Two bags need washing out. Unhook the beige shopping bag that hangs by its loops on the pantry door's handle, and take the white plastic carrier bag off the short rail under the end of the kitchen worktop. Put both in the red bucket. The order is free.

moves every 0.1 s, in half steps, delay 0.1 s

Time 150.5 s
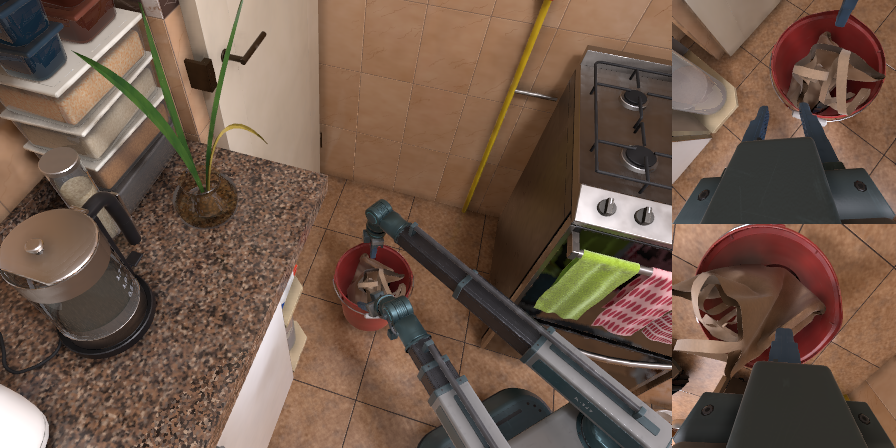C554 R538842467500600500489500599000e554779447 L529830417475582551590500544040e556779362

hold
hold
hold
hold
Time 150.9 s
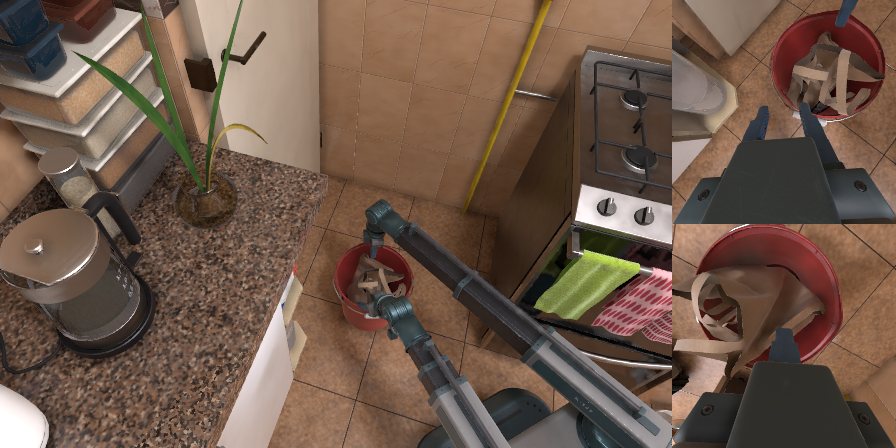C554 R538842467500600500489500599000e554779447 L529830417475582551590500544040e556779362

hold
hold
hold
hold
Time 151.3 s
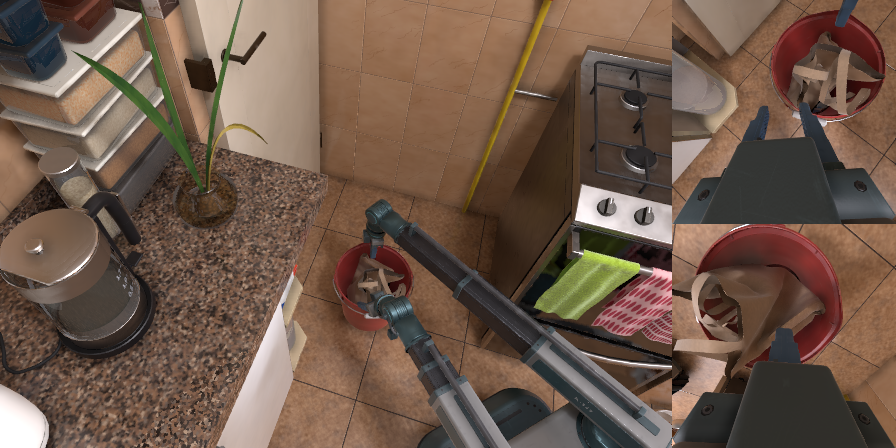C554 R538842467500600500489500599000e554779447 L529830417475582551590500544040e556779362

hold
hold
hold
hold
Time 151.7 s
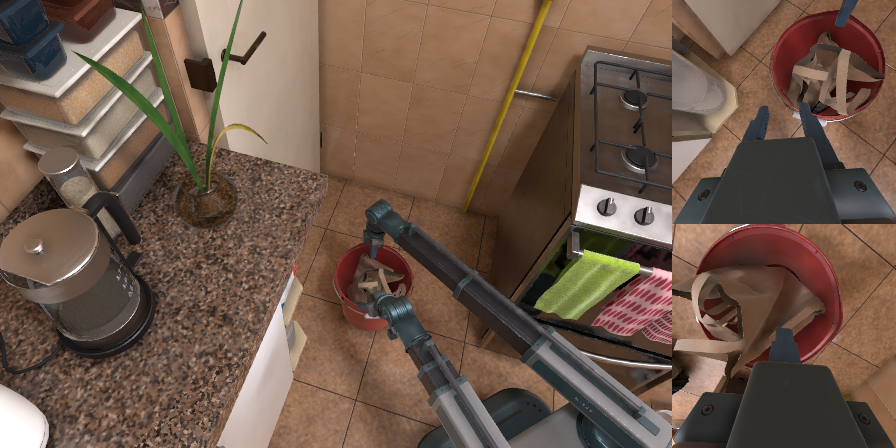C554 R538842467500600500489500599000e554779447 L529830417475582551590500544040e556779362

hold
hold
hold
hold
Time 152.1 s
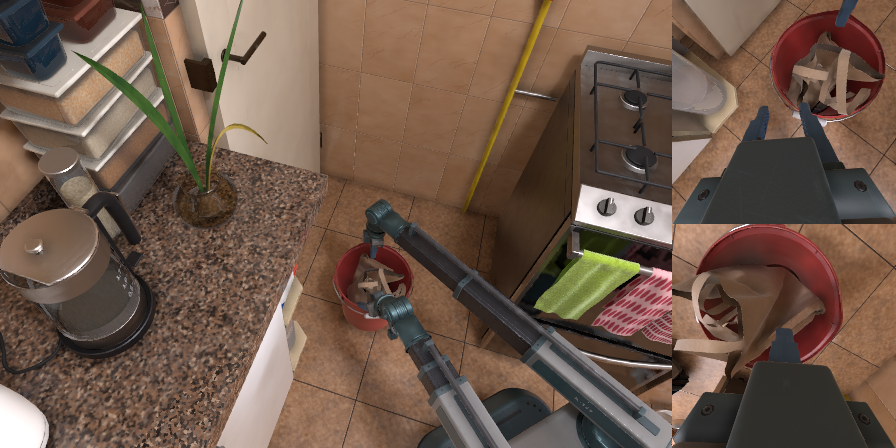C554 R538842467500600500489500599000e554779447 L529830417475582551590500544040e556779362

hold
hold
hold
hold
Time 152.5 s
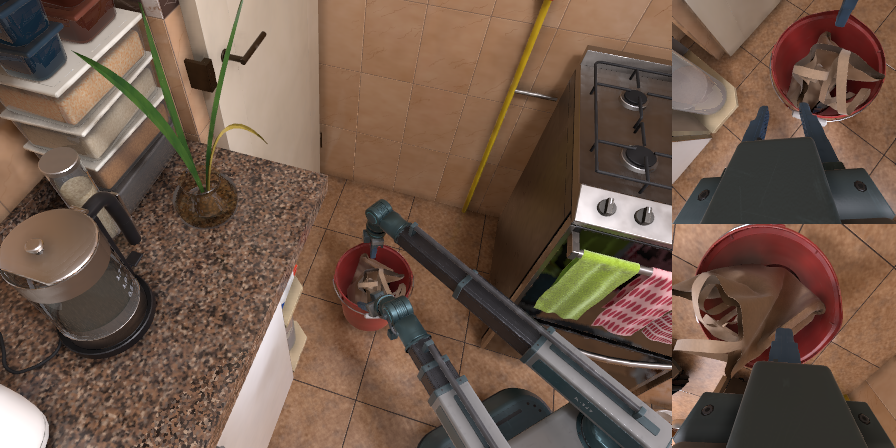C554 R538842467500600500489500599000e554779447 L529830417475582551590500544040e556779362

hold
hold
hold
hold
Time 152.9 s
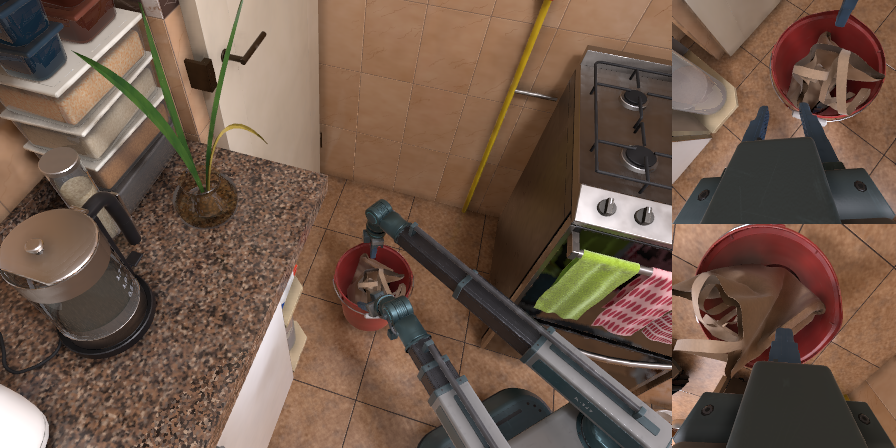C554 R538842467500600500489500599000e554779447 L529830417475582551590500544040e556779362

hold
hold
hold
R498496499499502513519
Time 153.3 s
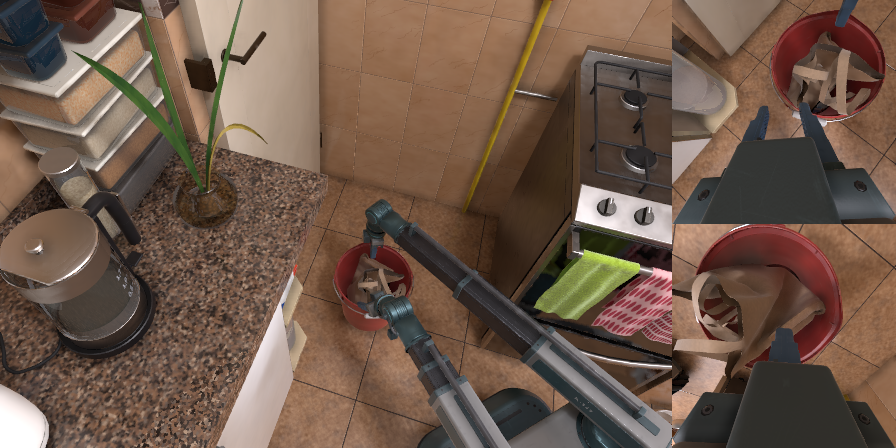C554 R538842467500600500489500599000e554779447 L529830417475582551590500544040e556779362

R499492497497504529537
R502488497498504536500
R499484495498502536540
R500478496498502536540
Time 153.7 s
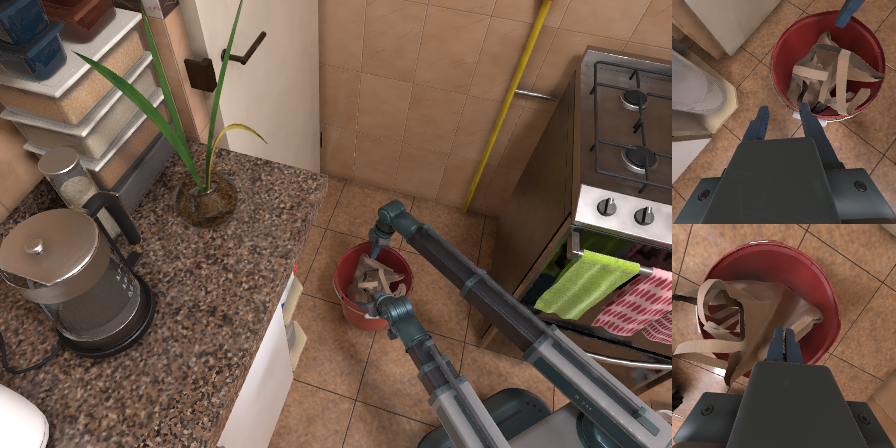C554 R538841466481598499492499600009e563779446 L529830417475582551590500544040e556779362

R502474497496504535540
R505470496496504535540
R503466490496504535535
R506470473498506527500
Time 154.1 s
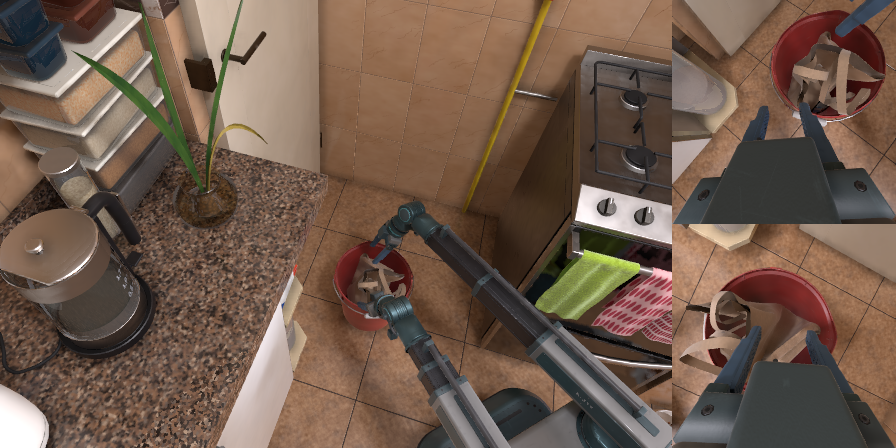C554 R539835465455589498495500600074e580779445 L529830417475582551590500544040e556779362

R508480454500506516500
R508488442500506507500
R506494446501506503500
R502496464500504500500
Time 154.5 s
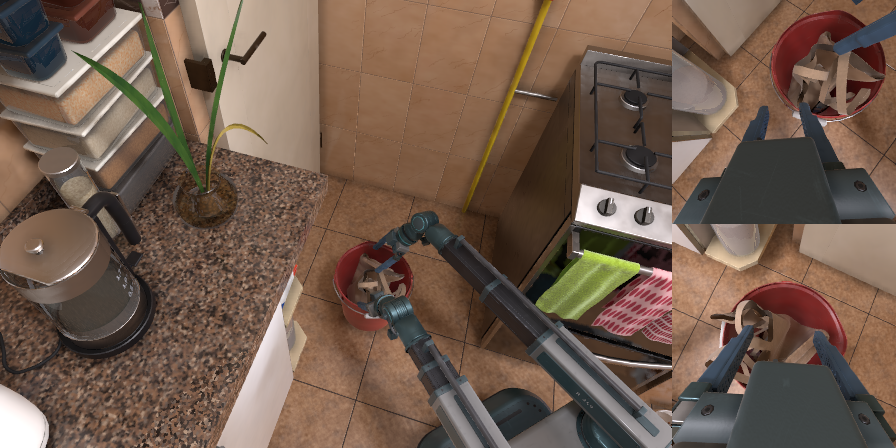C554 R540833456448585500499500600080e586779437 L529830417475582551590500544040e556779362

R501498487
hold
hold
hold
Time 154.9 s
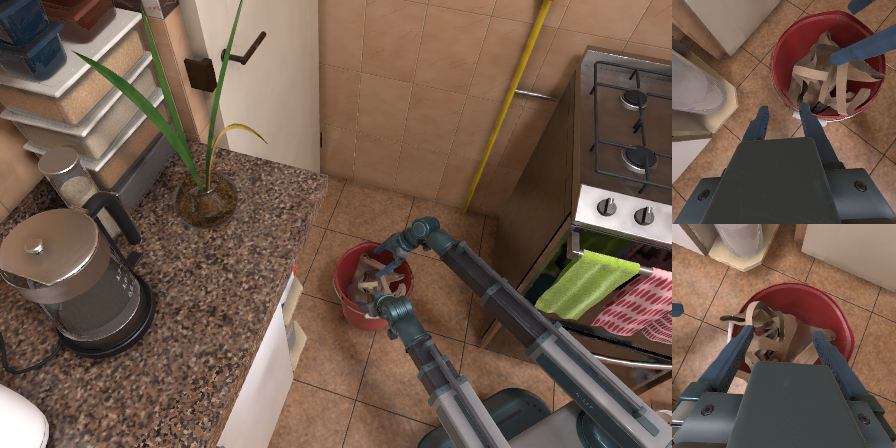C554 R540833453448586500500500600080e586779432 L529830417475582551590500544040e556779362

hold
hold
hold
hold
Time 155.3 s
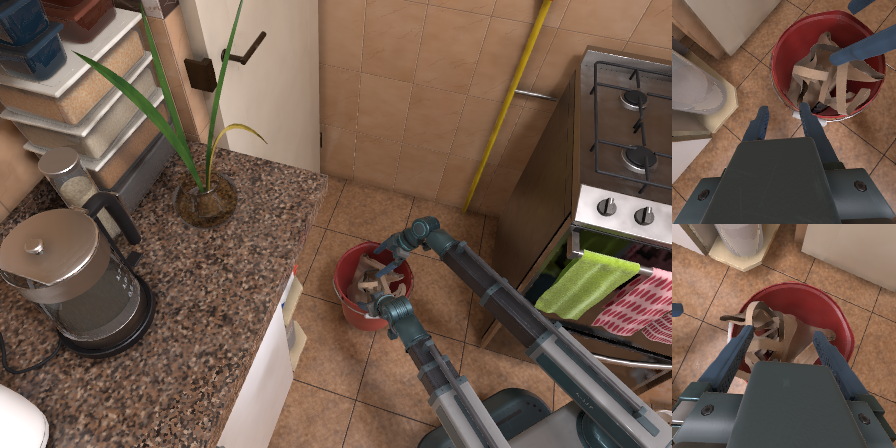C554 R540833453448586500500500600080e586779432 L529830417475582551590500544040e556779362

hold
R500502500e500506500 L500502500e500506500
R500516500e500520500 L500516500e500520500
R501532498e500536500 L501532498e500536500
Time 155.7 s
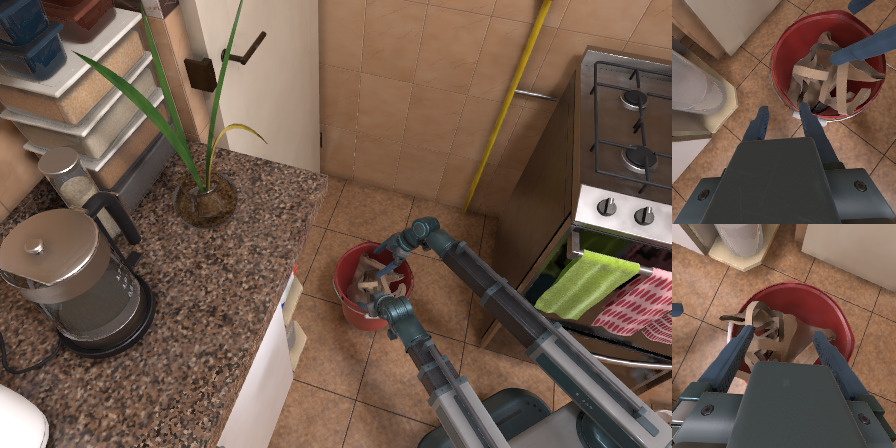C554 R540833453448586500500500600080e586779432 L529831417475582551590500544040e556779362

R501540498e500544500 L501542498e500544500
R500536500e500540500 L500536500e500540500
R500522500e499526502 L500522500e500526500
hold
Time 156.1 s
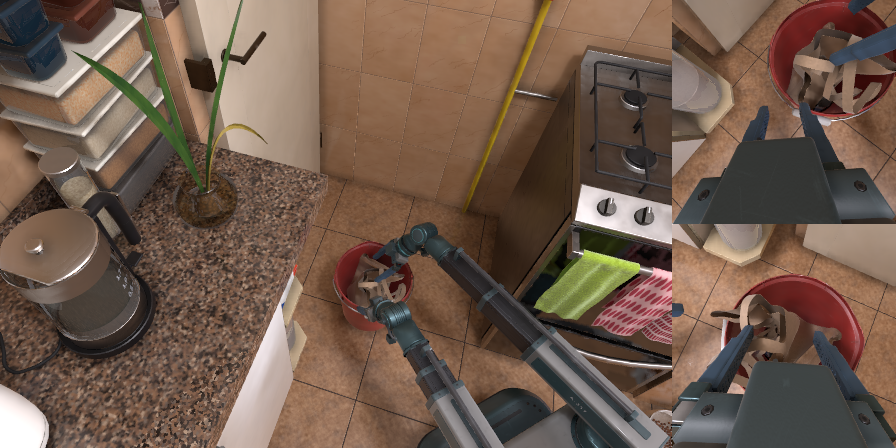C554 R540841453448586500500500600080e586787432 L529839417475582551590500544040e556787362

hold
hold
hold
hold
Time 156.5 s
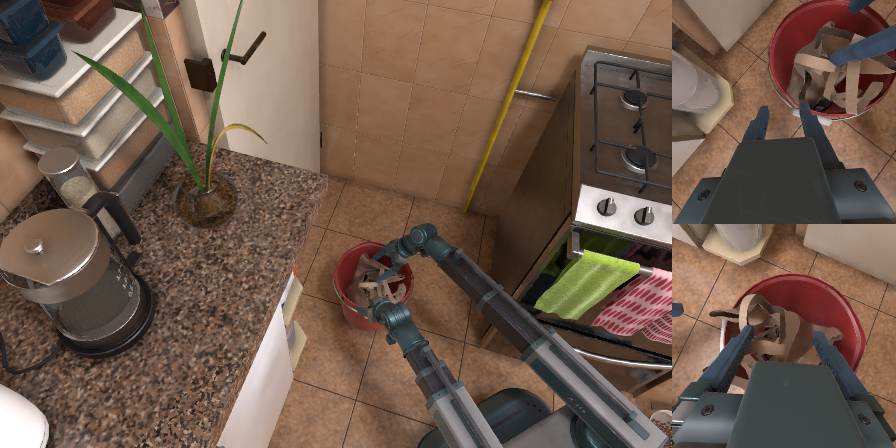C554 R540842453448586500500500600080e586788432 L529840417475582551590500544040e556788362

hold
hold
hold
hold
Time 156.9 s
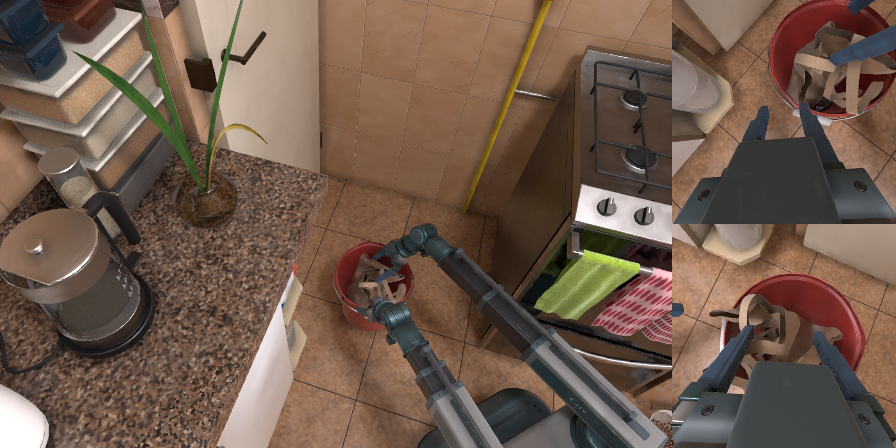C554 R540842453448586500500500600080e586788432 L529840417475582551590500544040e556788362

hold
hold
hold
hold
